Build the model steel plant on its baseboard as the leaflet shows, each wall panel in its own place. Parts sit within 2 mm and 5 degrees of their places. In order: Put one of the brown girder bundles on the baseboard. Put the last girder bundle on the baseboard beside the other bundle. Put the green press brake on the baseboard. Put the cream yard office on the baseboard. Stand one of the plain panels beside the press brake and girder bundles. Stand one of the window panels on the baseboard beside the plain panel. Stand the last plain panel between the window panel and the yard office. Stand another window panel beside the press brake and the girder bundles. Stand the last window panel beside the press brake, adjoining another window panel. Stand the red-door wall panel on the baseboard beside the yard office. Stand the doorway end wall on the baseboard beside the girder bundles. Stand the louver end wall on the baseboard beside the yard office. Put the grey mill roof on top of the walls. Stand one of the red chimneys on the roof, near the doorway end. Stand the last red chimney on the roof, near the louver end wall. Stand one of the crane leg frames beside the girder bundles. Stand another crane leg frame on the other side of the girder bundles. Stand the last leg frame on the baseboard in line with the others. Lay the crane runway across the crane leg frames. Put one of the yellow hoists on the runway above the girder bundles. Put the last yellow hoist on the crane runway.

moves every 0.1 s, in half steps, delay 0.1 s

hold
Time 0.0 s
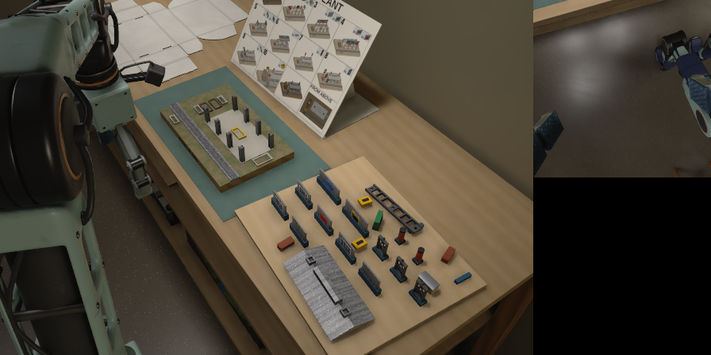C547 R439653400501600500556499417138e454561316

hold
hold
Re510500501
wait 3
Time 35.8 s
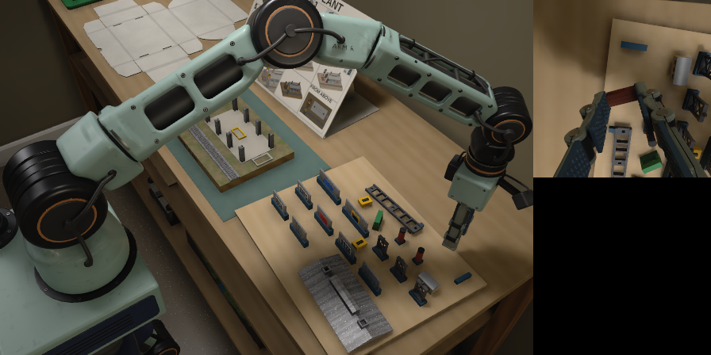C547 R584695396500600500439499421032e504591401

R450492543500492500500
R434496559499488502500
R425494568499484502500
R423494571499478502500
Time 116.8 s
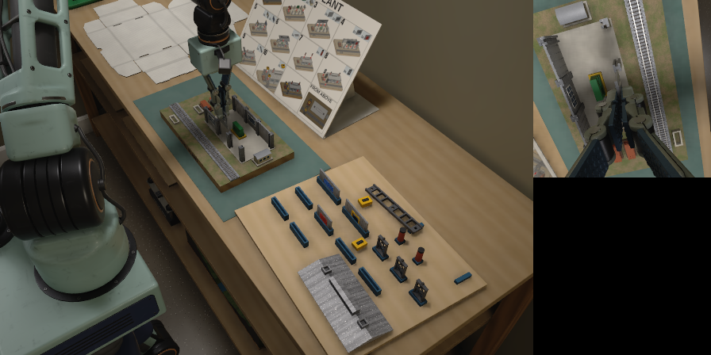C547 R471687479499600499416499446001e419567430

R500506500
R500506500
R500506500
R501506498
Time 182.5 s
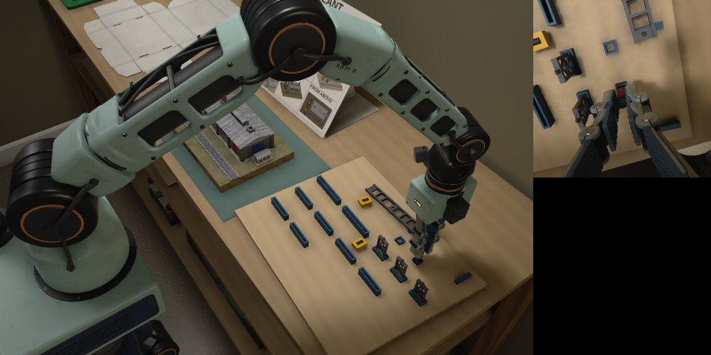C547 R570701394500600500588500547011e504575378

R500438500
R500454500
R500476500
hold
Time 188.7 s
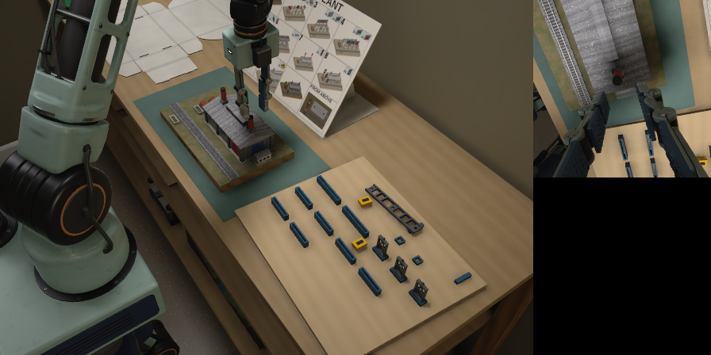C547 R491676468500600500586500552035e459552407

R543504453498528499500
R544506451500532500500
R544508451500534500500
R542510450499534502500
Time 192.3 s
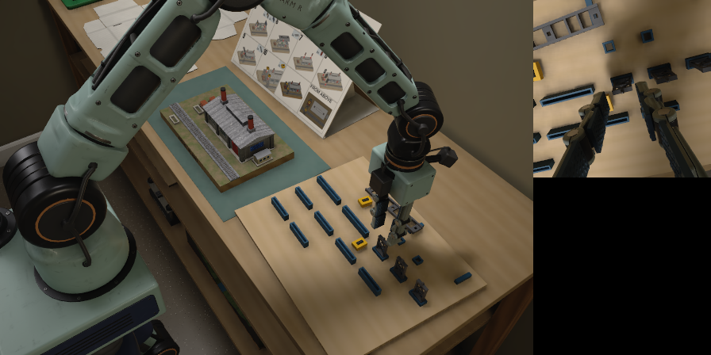C547 R552695399499600500548500412035e490565393

R501536503
R499520502
hold
hold
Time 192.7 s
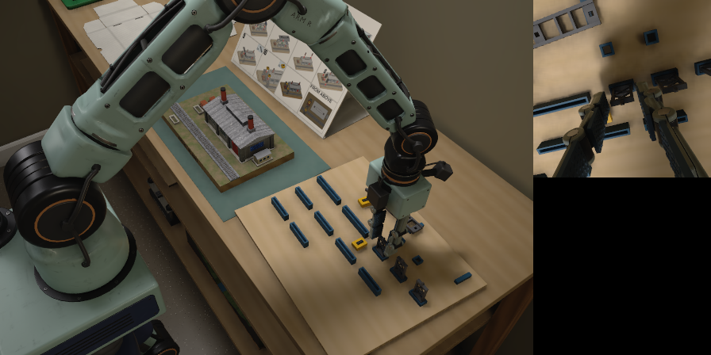C547 R552703399499600500548501412035e493569394

R500500500500500500465
hold
hold
hold
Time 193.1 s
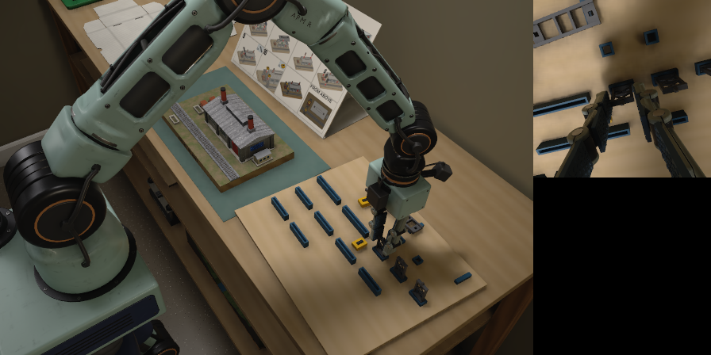C547 R552703399499600500548501412025e493569393

R501496498
R500484500
R500468500
R500450500e474474501
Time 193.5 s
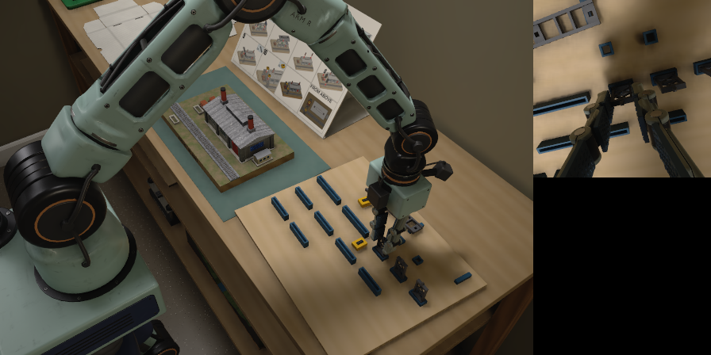C547 R552701398499600500548501412024e492568393

R500438500
R499442502
R500456500
R502476501
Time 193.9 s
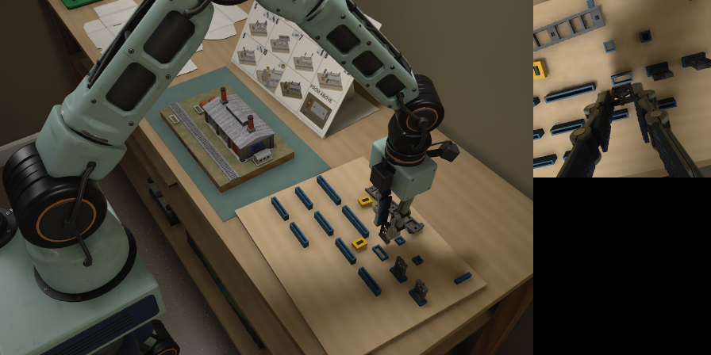C547 R552689399500600500548501412024e487562393

hold
hold
hold
R495488504
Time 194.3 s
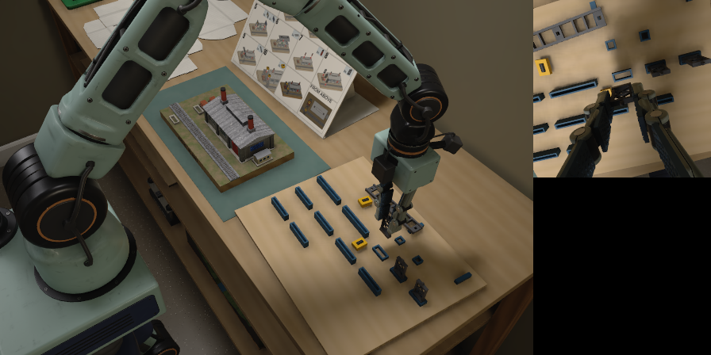C547 R552686399499600500548501412024e486560392

R490476513
R476474534
R458482557500498500500
R446486575
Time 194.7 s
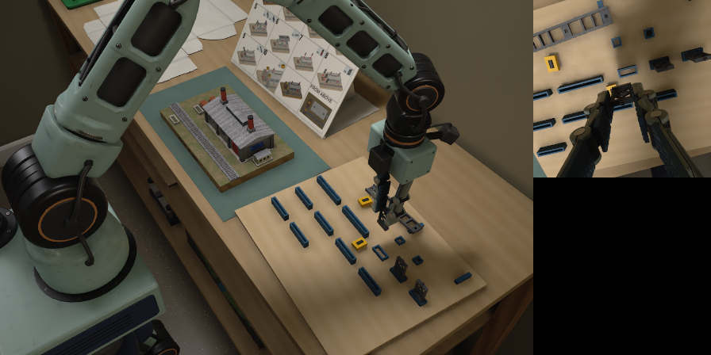C547 R550682402499600500548501412024e482558393

R441484584
R438482584499498502500
R438482584
R438482584
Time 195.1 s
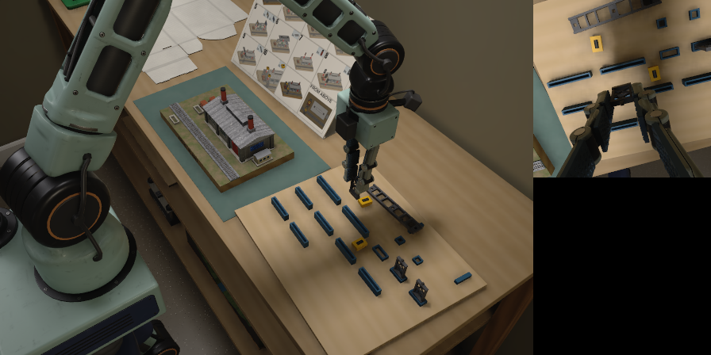C547 R537679419500600500549500413024e472554398

R438482584500498500500
R440482585
R440480585502498501500
R438482584e462498527
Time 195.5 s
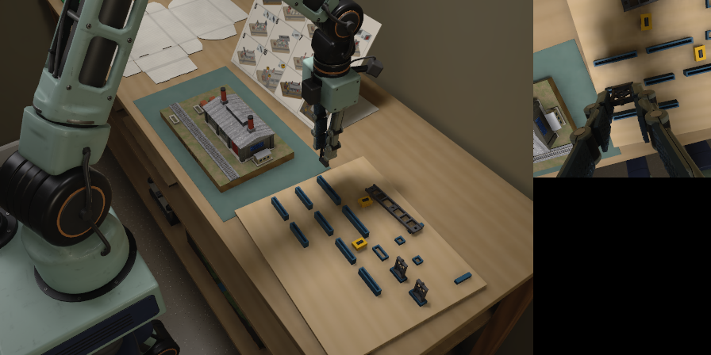C547 R524675438500600499550499413024e463552403

R438482584502498501500
R439482587500498500500
R439484583499498502500
R437484586
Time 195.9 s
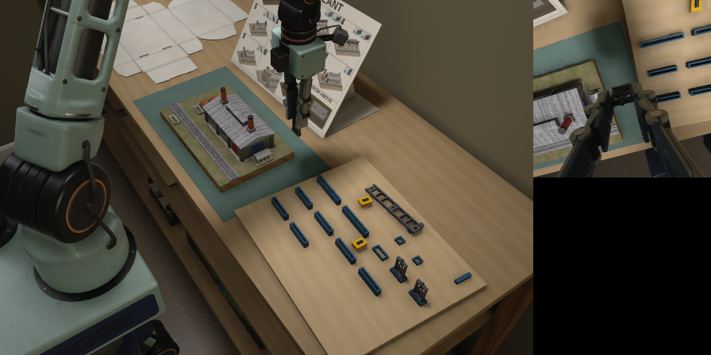C547 R510671456500600499551500414024e455552409

R437488586502498501500
R440494585500496500500
R440498585
R437500586502498501500
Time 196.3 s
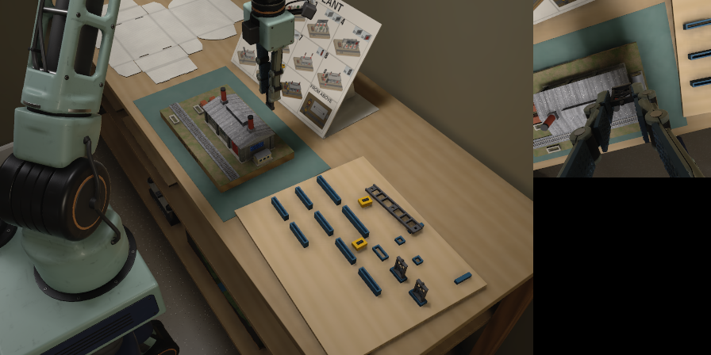C547 R497668475500600499552499415024e450555416

R437500586
R437500586502498501500
R438502584
R437502586
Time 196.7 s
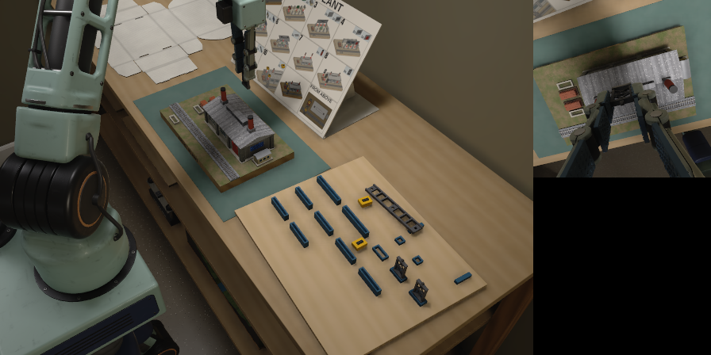C547 R483668494499600499553499416024e445562424

R438502584501498498500
R446510575e476550542
R455522562e481550537
R474540538
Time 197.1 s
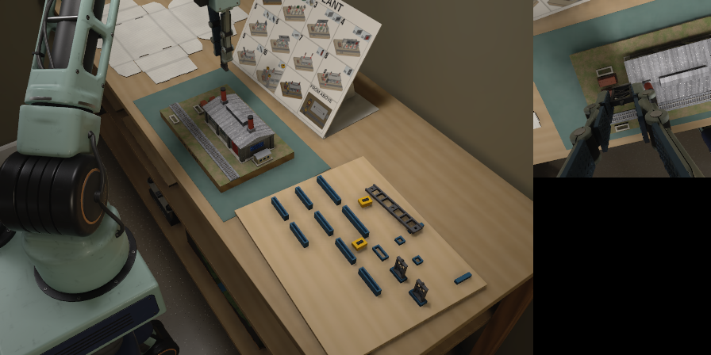C547 R470669511500600498554498416024e440572434

R488554516
R497558505
R502558501502500501500
R502556501
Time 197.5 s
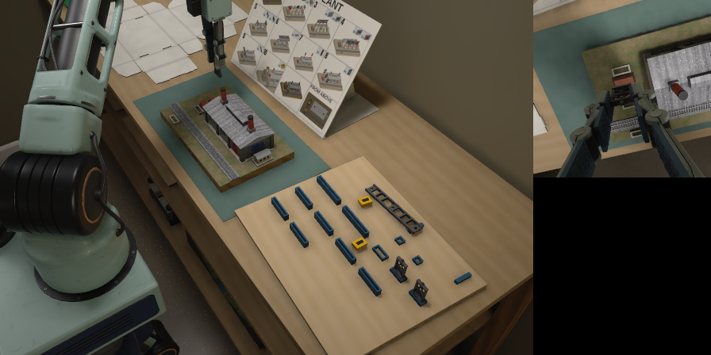C547 R466679517500600499554499416024e439580439

R501558498
R500550500
R500542500
R500526500
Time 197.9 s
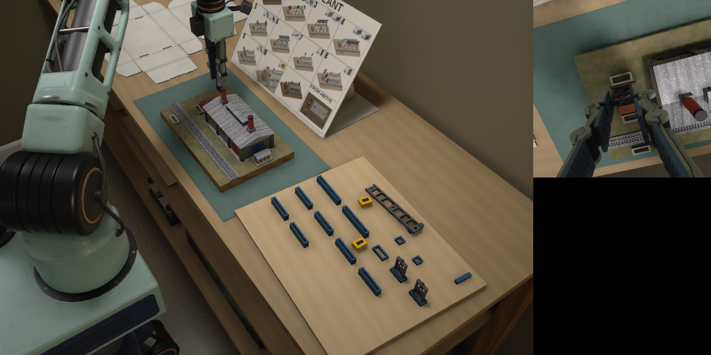C547 R467692517500600499554499416024e440585442

R500512500
hold
hold
R500500500
R503504499
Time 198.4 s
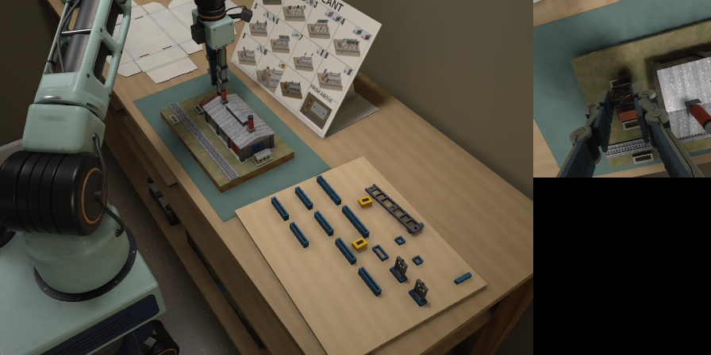C547 R467695517500600499554500416024e441587443

R504508500
R503508502
R500506500
R500506500
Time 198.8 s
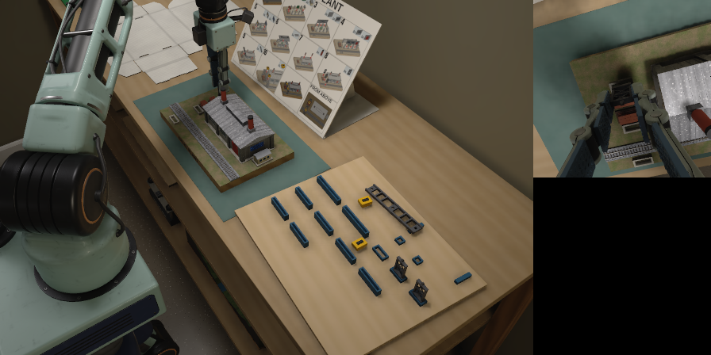C547 R467697517500600499554500416024e441588443

R500506500
R500508500
R500508500
R500508500
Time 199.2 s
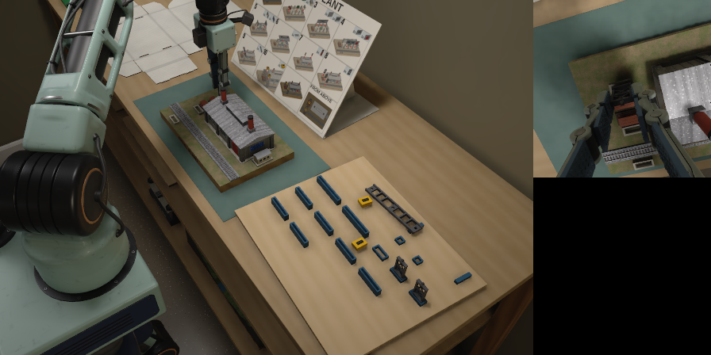C547 R467698517500600499554500416024e441589443

R498506499
hold
hold
R500500500499500502510
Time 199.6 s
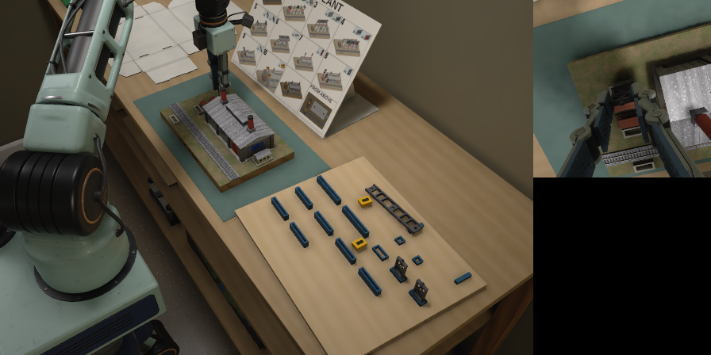C547 R467699517500600500554500416024e441589443

R500500500499500502507
hold
R500500500
R500496500
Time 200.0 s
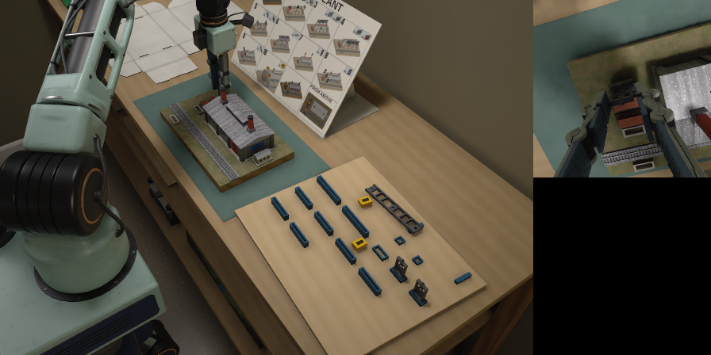C547 R467699517499600499554500416032e441590444

R500480500
R500460500
R500442500
R501432498
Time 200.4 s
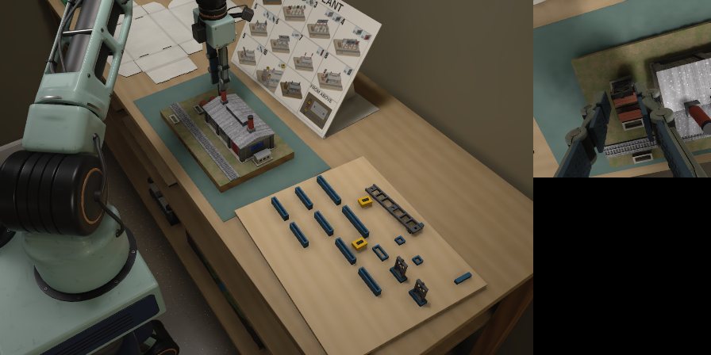C547 R467693517499600499554500416031e441587443

R503428495
R510434487500500500503
R523452467
R540472447
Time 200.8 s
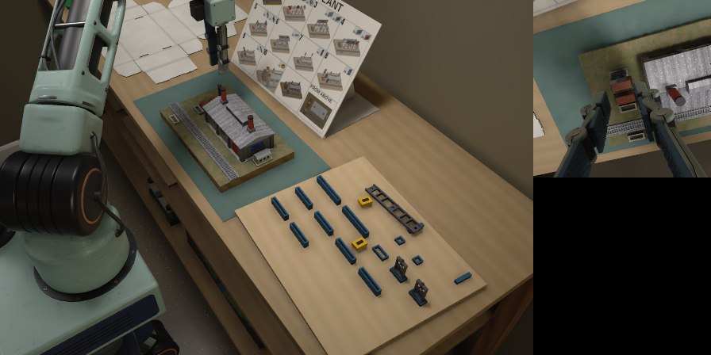C547 R468678515499600500554500416034e441579438

R553486427
R560496415498502499500e514452460
R562500411e515456462
R561500413e520460461
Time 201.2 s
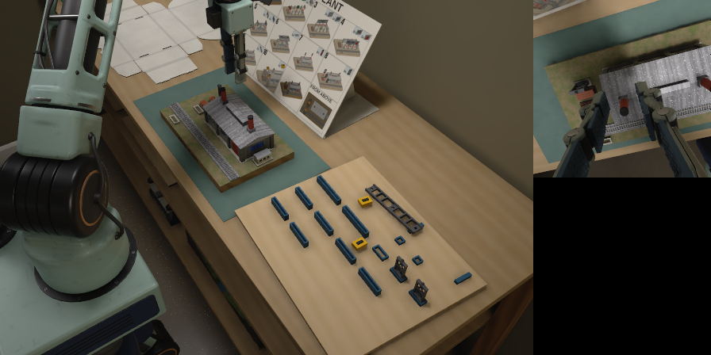C547 R480676498500600500554500416034e444568430

R562498411500502500500e525464461
R563500409
R562500411
R561502413497502501500
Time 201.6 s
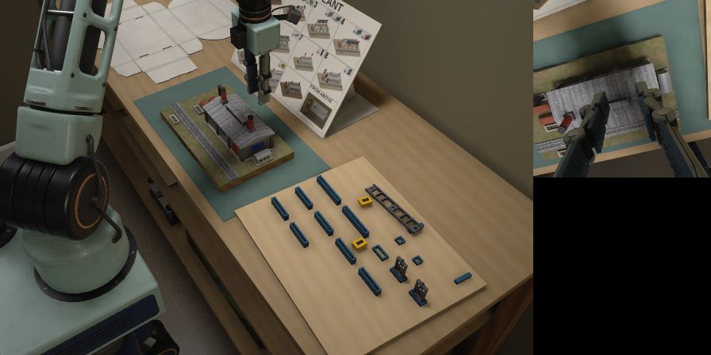C547 R494676479500600500553501415034e449559421

R561506413
R560508415498502499500
R561510413
R562514411500502500500
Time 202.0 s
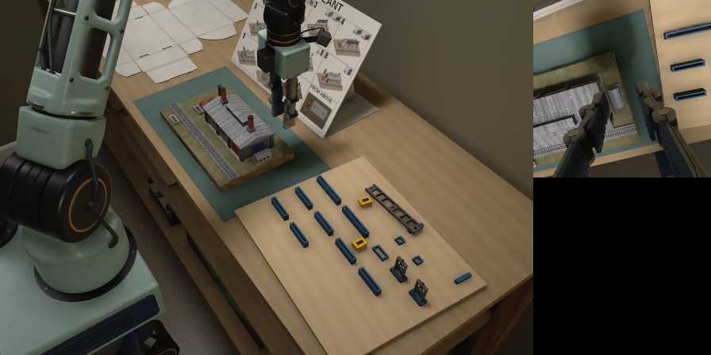C547 R507677460499600500552500415034e455555413

R564516412
R561514413498502499500
R561514413498502499500
R561514413500502500500
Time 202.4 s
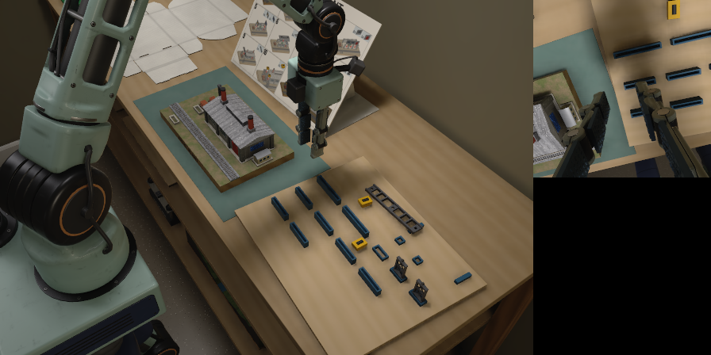C547 R520681441499600500551500414034e463554407

R562514411500502500500e535506479
R561514413498502499500e534508480
R561514413498502499500
R563514409
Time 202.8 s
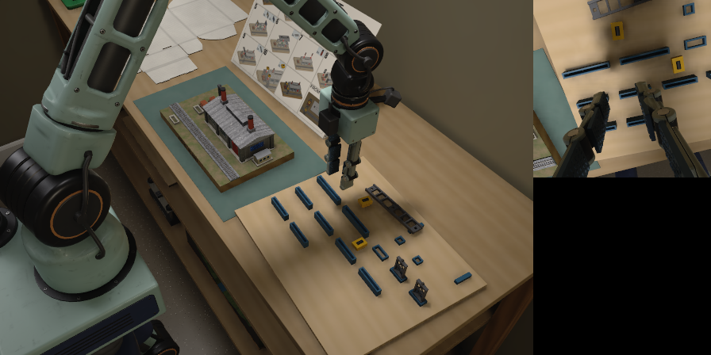C547 R534684422499600500550500413034e472555401

R560514410500502500500
R560514415
R560514415498502499500
R560514415499502497500
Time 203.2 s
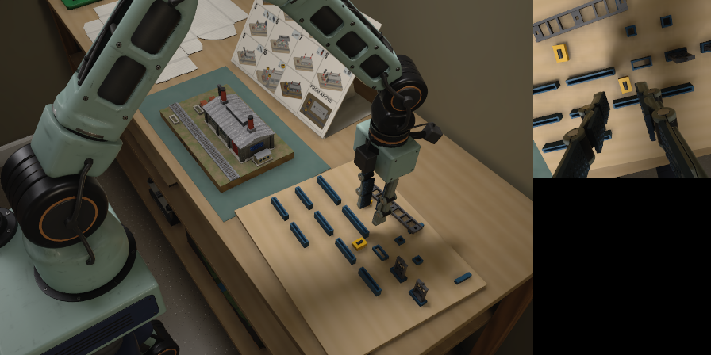C547 R547687403498600500549501413034e482558394

R554514422
R544514435
R527522460
R513528482
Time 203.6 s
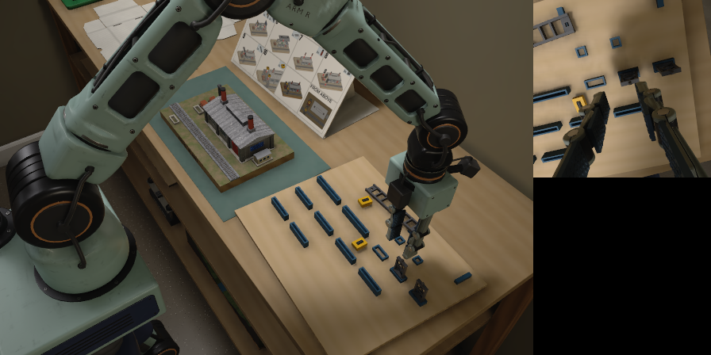C547 R558690387499600500548501412034e491563386

R502522497
R500510500
R500504500
hold
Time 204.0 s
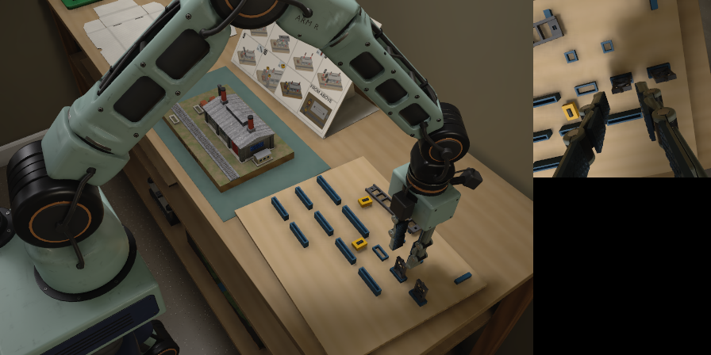C547 R559694386499600500548500412034e494565386

hold
hold
R500518500
R499536502
R501540503
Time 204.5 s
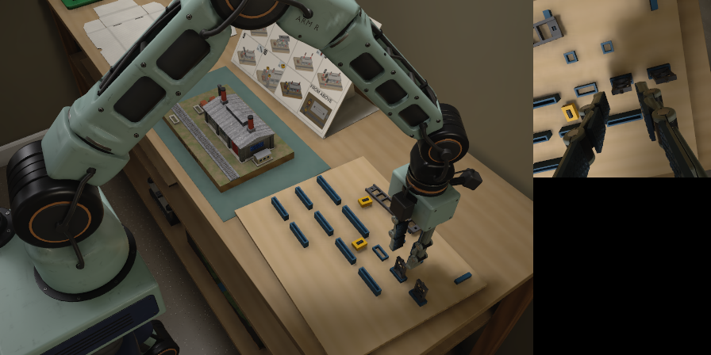C547 R559695386500600500548500412034e494566386

R500534500
R501520498
hold
hold
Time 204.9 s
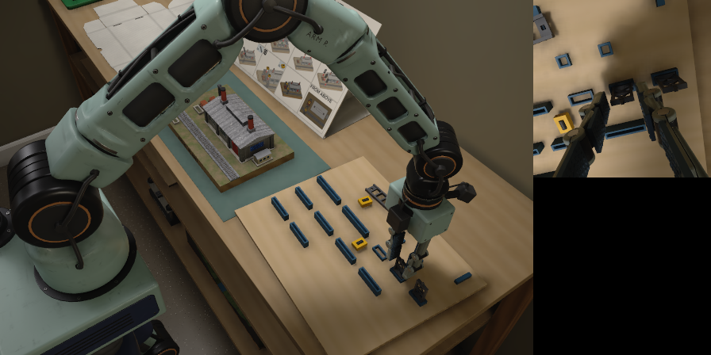C547 R559703386499600500548500412034e498570386

R499498502500500500465
hold
R500500500
hold
